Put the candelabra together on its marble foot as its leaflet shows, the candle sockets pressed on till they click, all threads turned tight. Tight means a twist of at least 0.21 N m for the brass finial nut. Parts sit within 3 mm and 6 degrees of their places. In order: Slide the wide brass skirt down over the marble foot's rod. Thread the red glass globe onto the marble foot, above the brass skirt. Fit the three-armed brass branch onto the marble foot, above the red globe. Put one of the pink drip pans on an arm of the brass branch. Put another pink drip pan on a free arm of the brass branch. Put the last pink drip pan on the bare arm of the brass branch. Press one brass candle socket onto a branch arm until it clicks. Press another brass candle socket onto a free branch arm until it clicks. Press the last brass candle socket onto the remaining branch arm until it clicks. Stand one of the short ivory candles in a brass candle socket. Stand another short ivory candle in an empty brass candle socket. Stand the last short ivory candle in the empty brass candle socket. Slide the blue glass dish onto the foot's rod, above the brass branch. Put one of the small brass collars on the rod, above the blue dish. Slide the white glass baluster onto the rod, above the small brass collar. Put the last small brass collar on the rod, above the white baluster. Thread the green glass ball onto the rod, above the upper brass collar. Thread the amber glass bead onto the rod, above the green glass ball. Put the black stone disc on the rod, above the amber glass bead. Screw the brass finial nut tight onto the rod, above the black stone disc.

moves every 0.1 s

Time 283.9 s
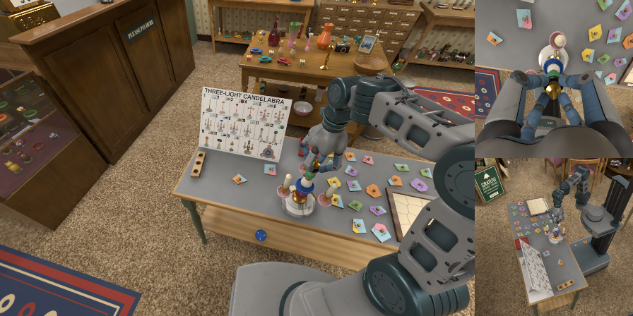C550 R567627357500600500564500424032t500474658i526500658m500525657r474500657e584547288 E508550

R500500500500444500500
R500500500500444500500e501503500
R500500500499444500500
R500500500499444500500
R500500501500444501500
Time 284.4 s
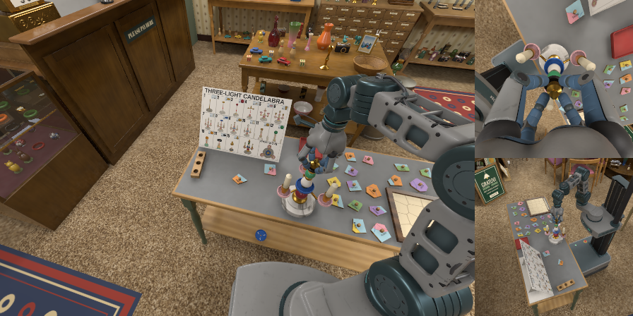C550 R567627357500600500597500526033t500474658i526500658m500526657r475500657e584548288 E508550

R500500500500444501500
R501500499500444500500
R500500500500444500500
R500500501500444500500
R500500500500444500500
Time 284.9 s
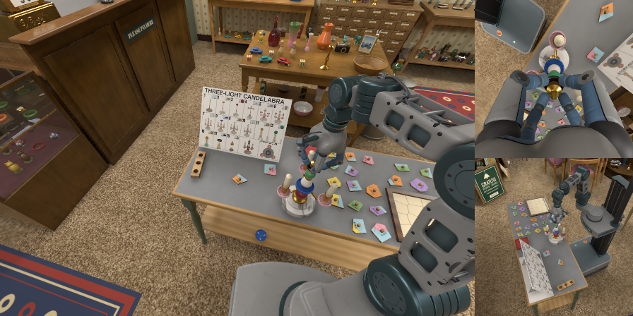C550 R567627357500600500527500596033t500474658i526500658m500526657r475500657e584547288 E508550

R500500500500444500500
R500500500500444500500
R500500500500444500500
R500500500500444500500
R500500500500444500500e501504501
